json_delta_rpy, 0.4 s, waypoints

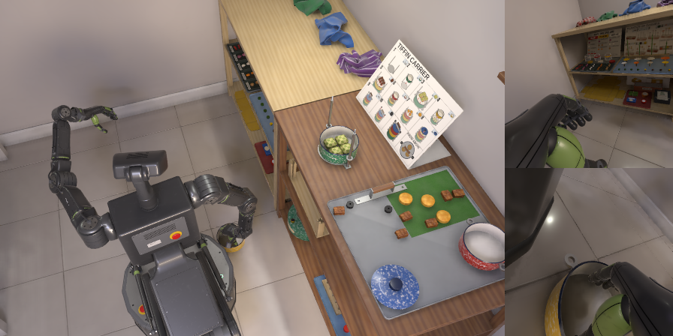R 194 -321 30, -1 1 -100, 90 44 0, 96, tips 15 -9 124, 21 102 126, 4 104 125, -12 104 122, -28 102 103. L 606 39 722, -23 -39 -89, -60 78 -19, 60, tips 15 -9 125, 21 -85 125, 4 -84 125, -12 -85 122, -27 -87 109. Base. Camera -1005 -6 2286, 56 -22 -80, -41 -91 -4

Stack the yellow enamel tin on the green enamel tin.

{"right": {"position": {"x": 5.6, "y": -8.6, "z": -1.6}, "rotation": {"roll": -1.2, "pitch": -0.3, "yaw": 0.0}, "thumb": {"thumb_x": 1.3, "thumb_y": -16.9, "thumb_z": -8.2}, "index": {"index_x": 0.0, "index_y": 16.2, "index_z": -8.5}, "middle": {"middle_x": -0.4, "middle_y": 15.9, "middle_z": -7.7}, "ring": {"ring_x": -0.1, "ring_y": 13.8, "ring_z": -6.5}, "little": {"little_x": 0.4, "little_y": 13.4, "little_z": -9.8}}, "left": {"position": {"x": 0.0, "y": -0.2, "z": -0.1}, "rotation": {"roll": -0.1, "pitch": 0.0, "yaw": 0.0}, "thumb": {"thumb_x": -0.3, "thumb_y": 0.0, "thumb_z": 0.0}, "index": {"index_x": 0.0, "index_y": -0.4, "index_z": -0.3}, "middle": {"middle_x": 0.0, "middle_y": -0.2, "middle_z": 0.0}, "ring": {"ring_x": -0.1, "ring_y": -0.4, "ring_z": 0.0}, "little": {"little_x": 0.1, "little_y": 0.2, "little_z": 0.0}}, "base": {"forward": 0.0, "left": 0.1, "turn_left": 0.0}}
